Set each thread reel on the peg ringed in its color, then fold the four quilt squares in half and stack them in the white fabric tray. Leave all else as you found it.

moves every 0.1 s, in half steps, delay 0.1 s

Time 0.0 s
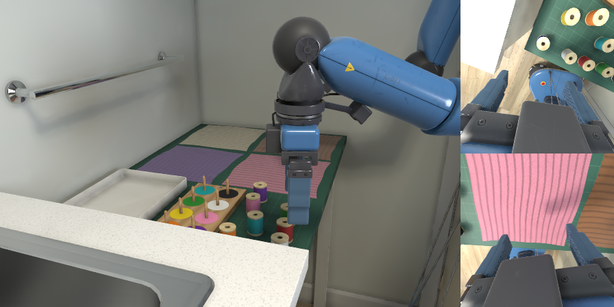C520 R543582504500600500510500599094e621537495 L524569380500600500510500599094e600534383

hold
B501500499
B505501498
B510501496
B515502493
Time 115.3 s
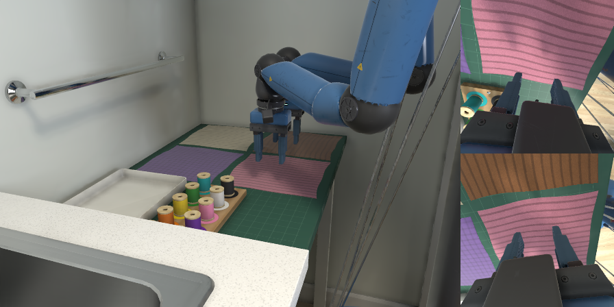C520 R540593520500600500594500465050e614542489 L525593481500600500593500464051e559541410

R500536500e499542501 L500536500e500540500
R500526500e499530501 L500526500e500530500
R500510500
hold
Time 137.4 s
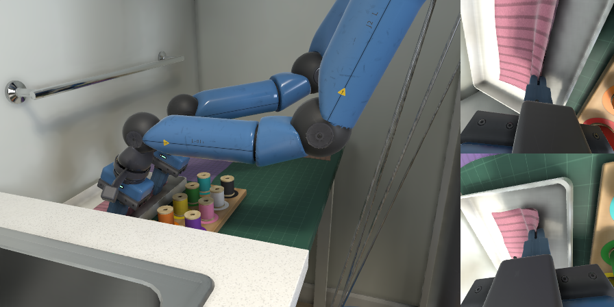C520 R451603467460591515585543468002e549534481 L436603428460590515584543468002e537544400

hold
R503500500499500499500 L503502497
R504500499499500496500 L506502497500500497500
R509500498497500494500 L510502496497498494500
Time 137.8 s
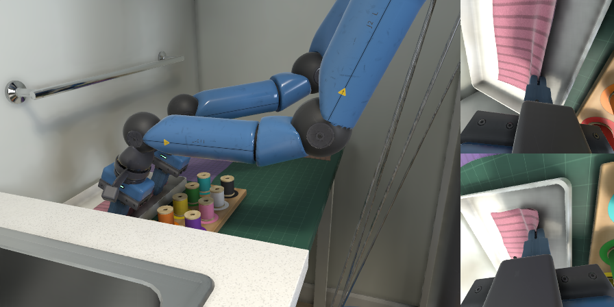C520 R451603467462591515585541467002e549534481 L437603428461591515585542468002e537544400

R510500496497500494500 L512500495496498493500
R513500496498500491500 L513500494496500493500
R513500496498500491500 L513500494496500493500
R510500496497500494500 L512500495497500494500
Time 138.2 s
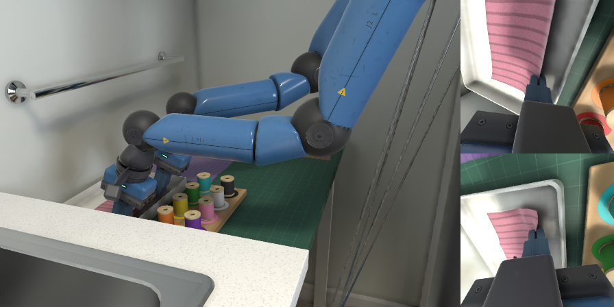C520 R454603466467594513587535467002e548534481 L440603427466593512587536467002e537544400

R507500499 L507500496499500496500
R504500499500500497500
hold
R500500500500500500500
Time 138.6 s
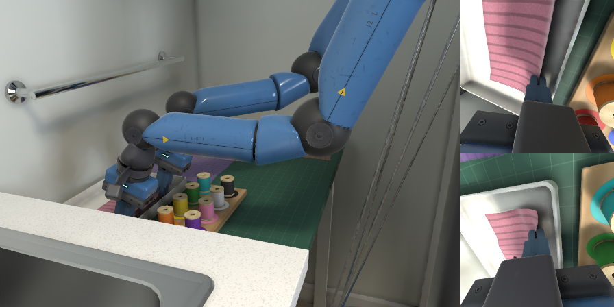C520 R455603465469594512588534467002e548534481 L441604426468594512588534467002e537544400

hold
hold
R501500501500500500511 L500500500500500500511
hold
hold
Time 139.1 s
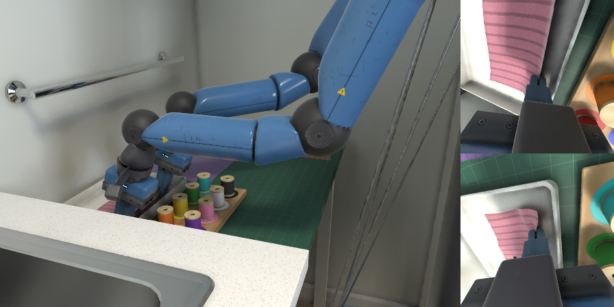C520 R455604465468594512588534467011e549534481 L440604426468594512588534467008e537544400

R500498500
hold
hold
R501496499 L503494500
R501490499 L503490500
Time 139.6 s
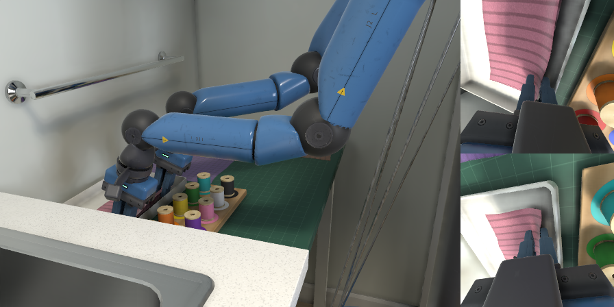C520 R455603465468594512588534467013e549534481 L440604426468594512588534467013e537544400

R501484499 L501484501
R501480499500500500503 L501478501500500500503
R503476500 L501474501
R504472502500500500505 L503472503500500500505
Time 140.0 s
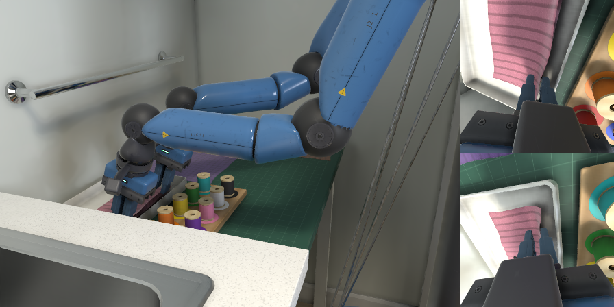C520 R455600465468594512588534467013e550535482 L441600426468594512588534467013e537544400

R504472504499500499500 L503472506500502497500
R504474510499500496509 L504474510499502496504
R502476514499500493500 L502474514497500494500
R502476517497500494504 L502474517496500493504
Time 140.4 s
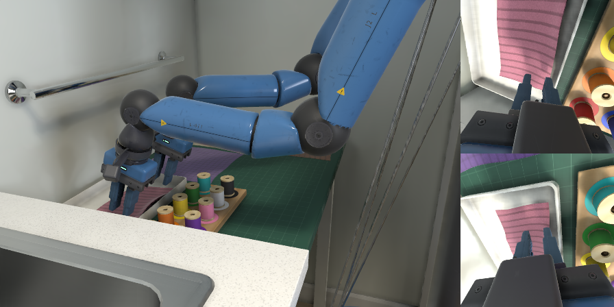C520 R456594467470595511589532466022e550535483 L442594428470595512588532466022e536543401

R505476517497500494500 L502476517496500493500
R505478517499500493503 L505478517497500494503
R502478514497500494500 L503478516497500494500
R502482511497500494500 L504480513
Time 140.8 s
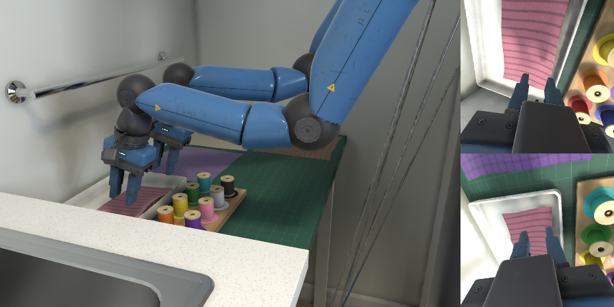C520 R456589470475596510590527466029e549535484 L442588432475596509590527465029e532542403

R501486510 L502486509499500496500
R501490507500500497500 L503492506
L500496503
hold
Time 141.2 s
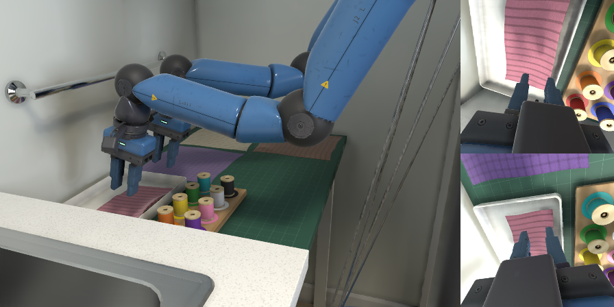C520 R457586472478597509591524466029e548534485 L443586434477597508591524465029e531541404

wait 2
R500498500
hold
Re500512500 L501498501e497510500
Re500520500 Le496520501
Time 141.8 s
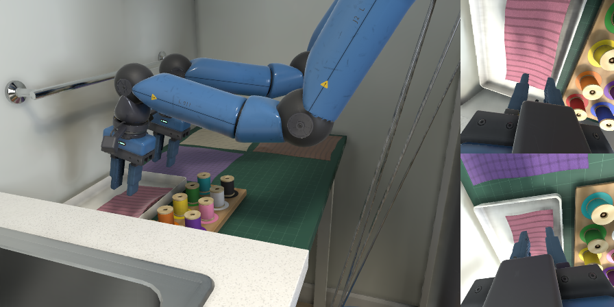C520 R457586472478597509591524466029e548535485 L442586434477597509591524465029e531542404

Re497524500 L500498500e494524503
R500496500e497526500 Le493524501
Re496528498 Le491528502
R500498500e494532500 Le491530502
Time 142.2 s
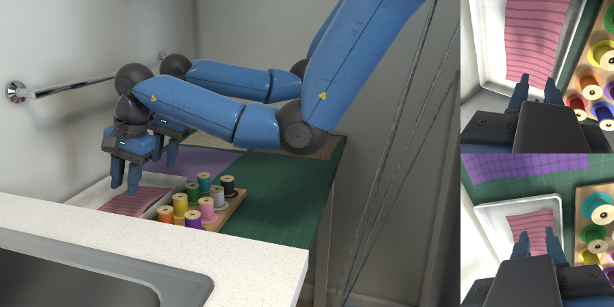C520 R457586472477597509591524466029e547541485 L442586434477597509591524465029e530548405

Re493534498 Le489532502
Re493534498 Le487534504
Re492534500 L500498500e487534504
Re490534498 Le487532504
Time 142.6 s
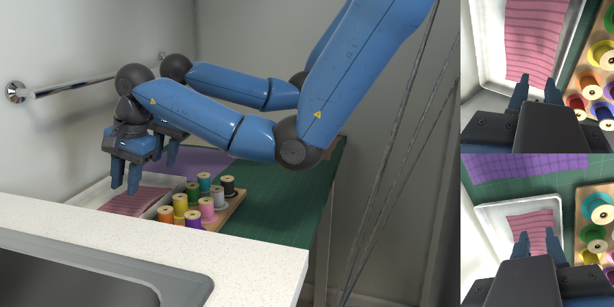C520 R457586472477597509591524466029e546549484 L442586434477597509591525465029e528555405

Re490532498 Le486532505
Re490532498 Le486532505
Re490532498 Le484532503
Re490530498 Le486528505
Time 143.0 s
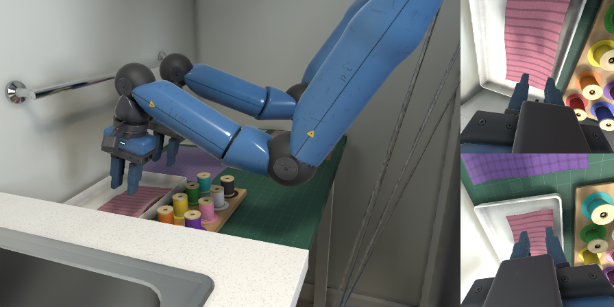C520 R457586472477597509591524466029e543556484 L442586434477597509590525465029e525562406

R500500500e490524498 Le487524504
Re492520500 L500500500e489520502
Re493516498 Le491516502
Re494512500 Le493512501
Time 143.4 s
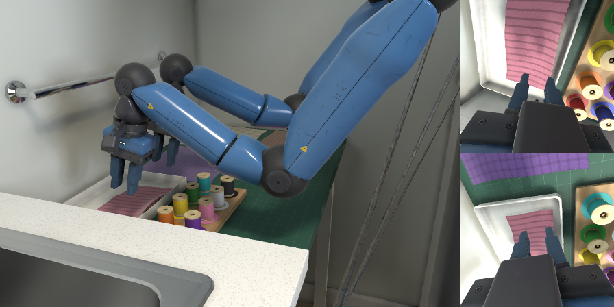C520 R457586472478597509591524466029e542561483 L442586434477597509591524465029e523567407

hold
hold
hold
R500502500
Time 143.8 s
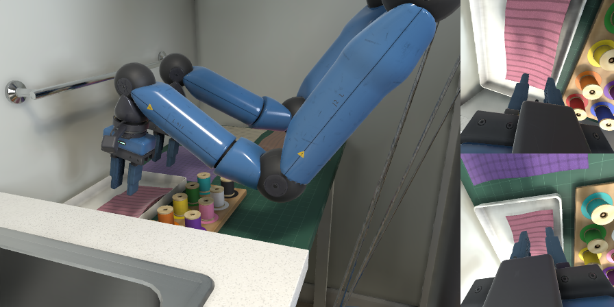C520 R457586472478597509591524466029e541561483 L442586434477597509591524465029e522568407

hold
hold
R502500509500500500503 L502500509500500500503
R506500519 L505502520
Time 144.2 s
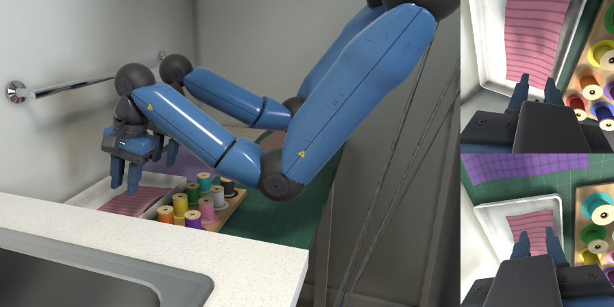C520 R457586473478597509591524466029e541562484 L443586434477597509591524465029e522568408

R510502532 L508502533
R512502543499502501506 L511500544500500500506
R514502555 L511500554
R515502562 L514502560500502500500
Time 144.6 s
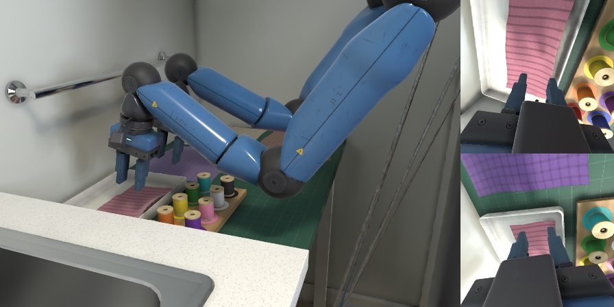C520 R459586482477597508590524465035e544564488 L444586444477597509591524465035e523567412

R517504563 L515504562
R517502563500502500504 L515502564500502500504
R517502563 L515502564
R517502563 L514502563
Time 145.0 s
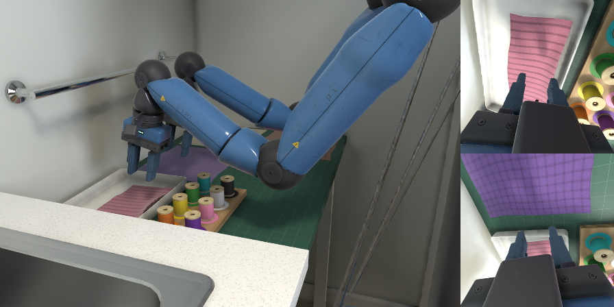C520 R463587496477597508590524464039e547567494 L448587458477597509590524464039e523566418

R517502563 L514502563
R517502563500502500505 L514502563500502500505
R517504563 L515500564
R517502563500502500500 L515502564
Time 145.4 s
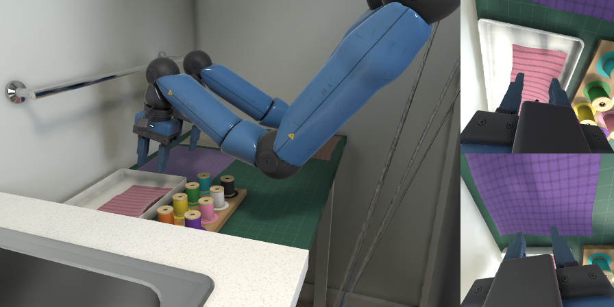C520 R466588510477597508590524463044e550569500 L451587472477597508590524463044e523563425

R517502563 L515502564
R517502563500502500504 L514502563500502500504
R517502563 L514502563
R515504562 L514502563
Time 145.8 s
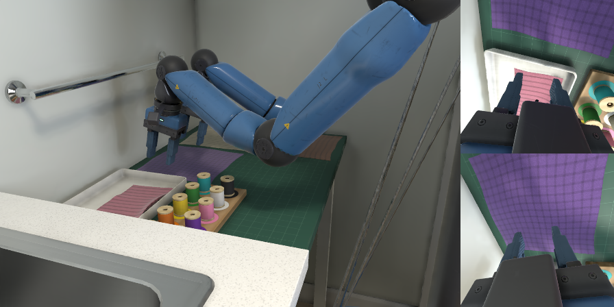C520 R470588524477597508589524462048e552569505 L454588486478597508590524463048e523559432

R515510562499502496500 L515508562500502497500
R517518557498502491500 L515518559498502491500
R517530552495500486500 L513530553495500486500
R516540545493500480503 L513538547493500480503
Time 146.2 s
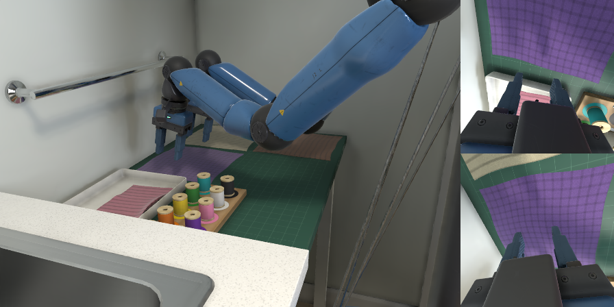C520 R474592537483598506590518461048e552568511 L457592499484599506591517461048e521552440

R512542537491500478500 L511540539493500480500
R510536529493500480500 L510536529494500481500
R509526519495500486500 L507526520495500486500
R508516512498500491500 L506516513498500489500
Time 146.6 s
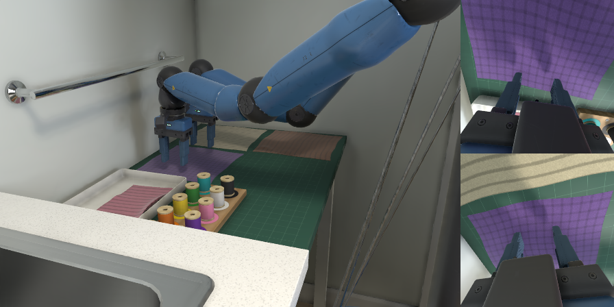C520 R476601544498600500592502461051e548565516 L459600507498600501592502461051e515539448

hold
R501500501
R500500500500500500500
R500500500
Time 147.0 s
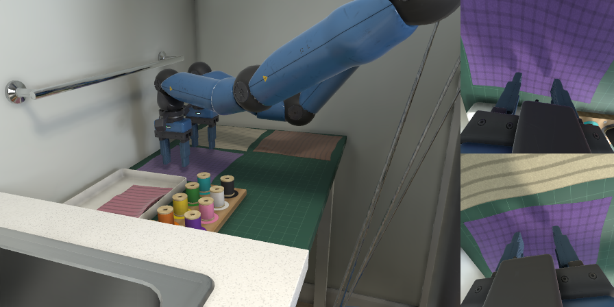C520 R477602545500600500592500461051e548565516 L459601507501600500592500461051e514537449

L500502500
R499508501 L500510500
R497516500 L501518499499502501500
R499518499 L501520499
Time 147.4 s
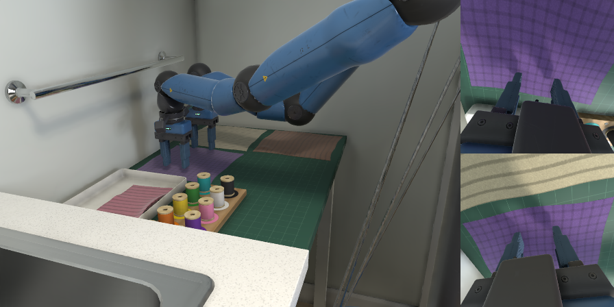C520 R476604545500600500592500461051e548565516 L459603507500600500592500460051e514537449

R500516500 L500518500
R500510500 L500510500
hold
hold
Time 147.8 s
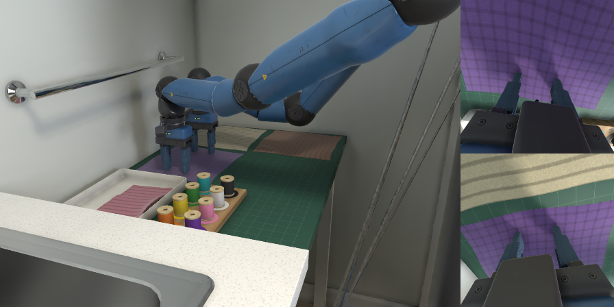C520 R476606545500600500592500461051e548565516 L459606507500600500592500460051e514536450

L500500500
hold
hold
R500500500
R500502500 L500502500
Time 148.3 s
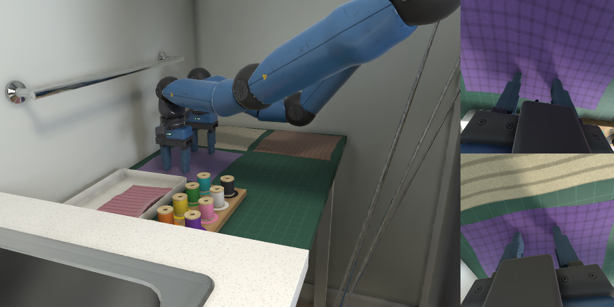C520 R476606545500600500592500461051e548565516 L459606507500600500592500460051e514536450

R500502500 L500504500
R500502500 L500506500
R500502500 L500506500
R500502500 L501506499501500501497
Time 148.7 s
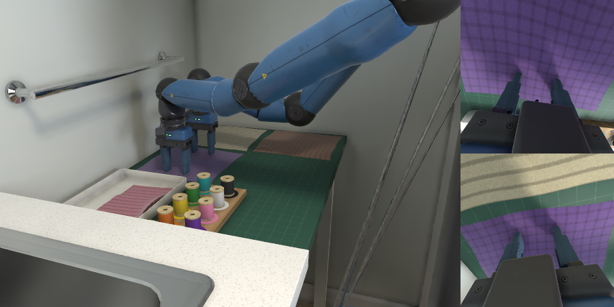C520 R476607545500600500592500461051e548565516 L459607507500600500592500460051e513535450

R500504500
R500504500
R500504500500500500497
R500504500500500500496 L500506500500500500490
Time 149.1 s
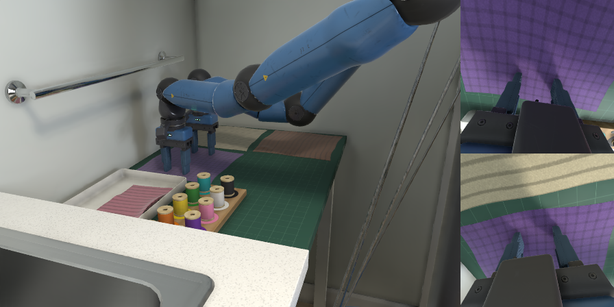C520 R476607545500600500592500461051e549565516 L460607507500600500592500460048e514536450

R500504500500500500509
L497506500500500500509
hold
hold
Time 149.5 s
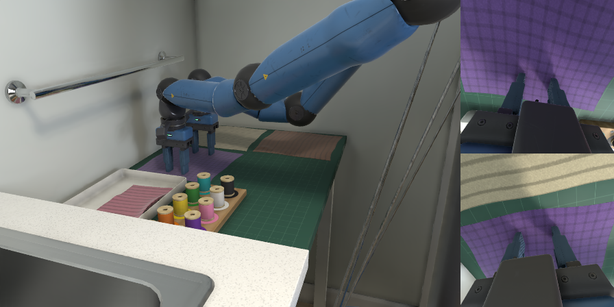C520 R476607545500600500592500461050e549565516 L460607507500600500592500460040e514536450

hold
hold
L501506499
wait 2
R499504501500500500495 L501508499500500500496
hold
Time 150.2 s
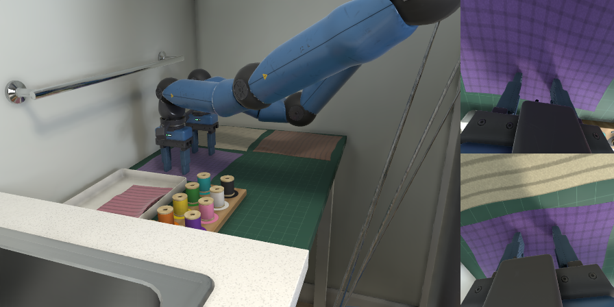C520 R476607545500600500592500461050e548565516 L459607507500600500592500460049e514536450

hold
hold
L500508500500500500497
R500506500
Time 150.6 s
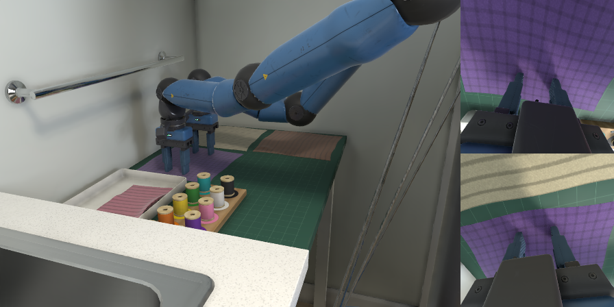C520 R476607545500600500592500461045e548565516 L460607507500600500592500460043e514536450

R500506500500500500495 L500510500500500500497
hold
L500508500
L500508500500500500497
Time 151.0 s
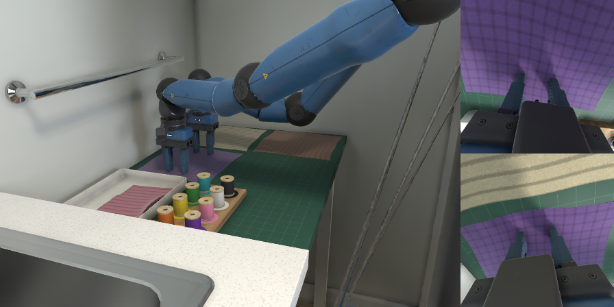C520 R476607545500600500592500460040e549565516 L460607507500600500592500460041e514536450

R499506501500500500495 L500510500500500500494
hold
R499506501500500500497
L499508499
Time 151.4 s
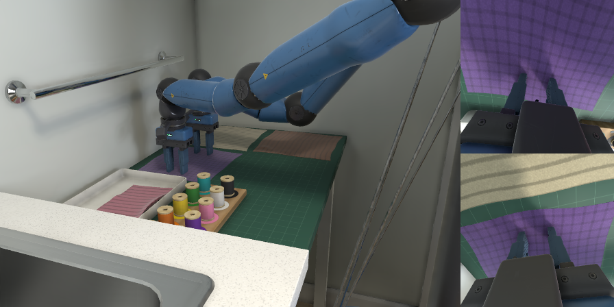C520 R476607545500600500592500460033e549565516 L460607507500600500592500460036e514536450

R499506501500500500497 L499508499500500500494
hold
R499504501500500500497 L499510501
R499506501
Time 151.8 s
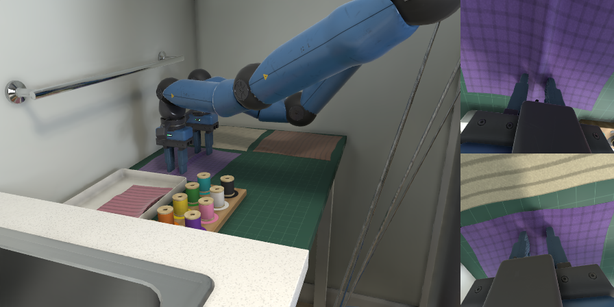C520 R476607545500600500592500460028e549565516 L460607507500600500592500460030e514535450

R499506501500500500497 L500510500500500500495
hold
L499508499
hold
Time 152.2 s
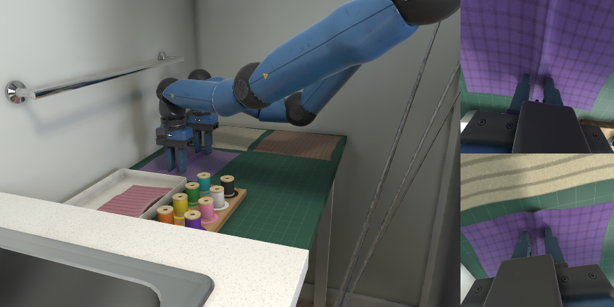C520 R476607545500600500592500460026e549565516 L460607507500600500592500460026e514536450

R499506501500500500494 L500510500500500500494
hold
hold
hold
R499506501500500500495 L499510499500500500495
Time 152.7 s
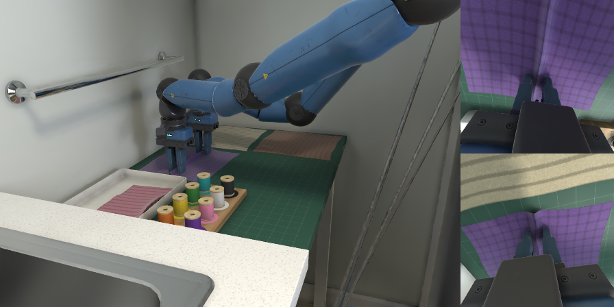C520 R476607545500600500592500460020e549565516 L460607507500600500592500460021e514536450

hold
L499508499500500500497
hold
R499506501500500500495 L497510500500500500496
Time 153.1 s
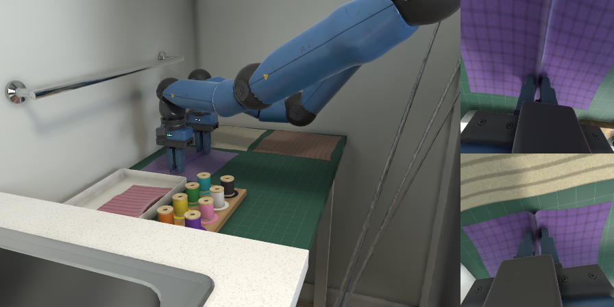C520 R476607545500600500592500460016e549565516 L460607507500600500592500460014e514536450

hold
R499506501500500500497
hold
R499506501500500500497 L499510499500500500497
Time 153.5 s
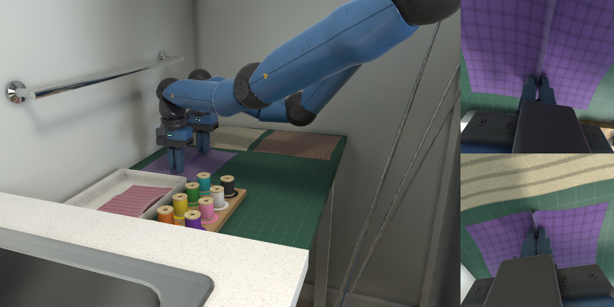C520 R476607545500600500592500460006e549565516 L460607507500600500592500460010e514536450

hold
R499506501499500499505
hold
R499506501500500500495
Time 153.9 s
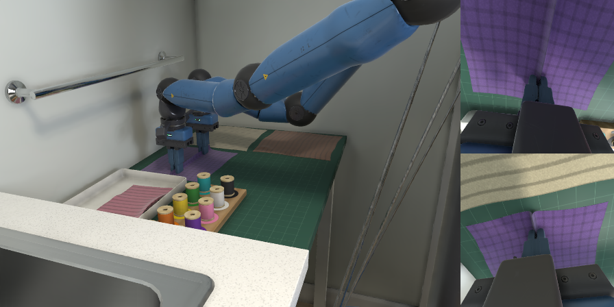C520 R476607545500600500592500460002e548565516 L459607507500600500592501460006e514536450

hold
hold
hold
hold
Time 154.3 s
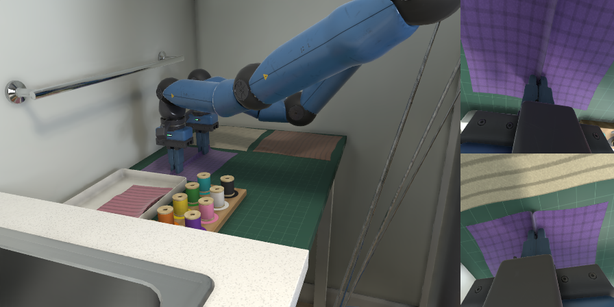C520 R476607545500600500592500460002e548565516 L459607507500600500592501460006e514536450

hold
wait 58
L499502501
hold
L499502501500500500495
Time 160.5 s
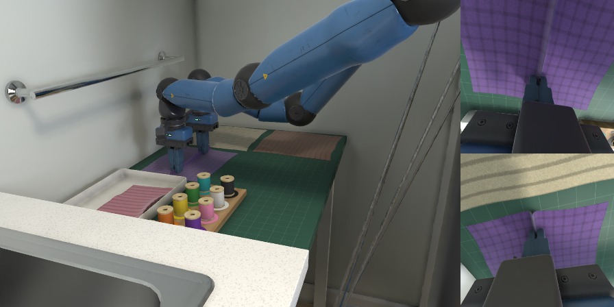C520 R476607545500600500592500460002e548565516 L459607507500600500592500460005e514536450

hold
L500502500500500500508
hold
hold
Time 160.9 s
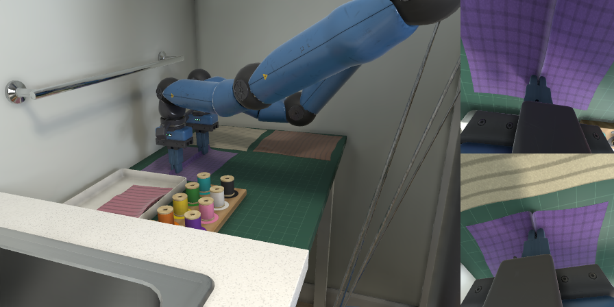C520 R476607545500600500592500460002e548565516 L459607507500600500592501460002e514536450

hold
hold
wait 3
L499502501500500500494
L499502501500500500494
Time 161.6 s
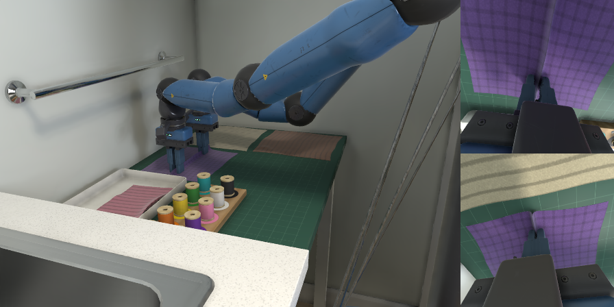C520 R476607545500600500592500460002e548565516 L459607507500600500592501460012e514536450

L500502500500500500494
hold
L499502501500500500495
hold
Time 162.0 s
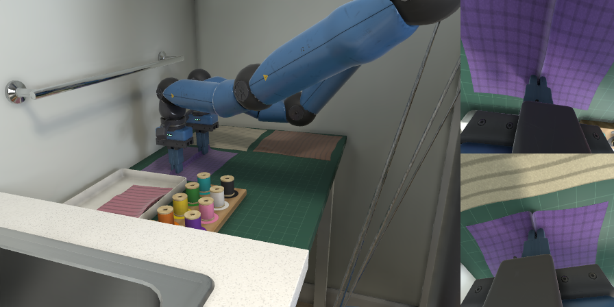C520 R476607545500600500592500460002e548565516 L459607507499600500592501460003e514536450

hold
hold
hold
hold
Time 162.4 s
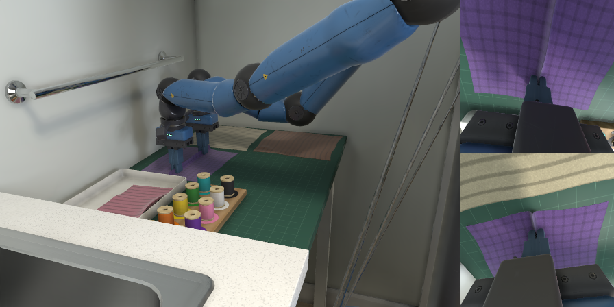C520 R476607545500600500592500460002e548565516 L459607507499600500592501460002e514536450

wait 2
R499502501 L500502500
R500496500501500501500 L500500497
R500488500501500504500 L500492497500498503500
R500478500501500504500 L501480499501498504500
R503470500503500506500 L501470499503500506500
